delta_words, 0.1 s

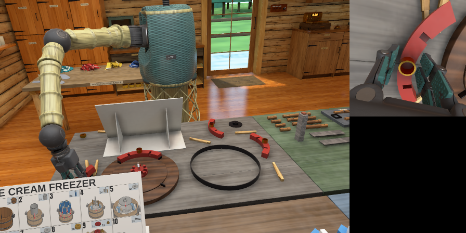R -437 659 812, 16 98 8, 99 -16 -2, 44. Base. Camera 696, -2 43 90, 100 5 0

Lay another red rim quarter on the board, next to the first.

R down 4 tipaway 0 B500500500
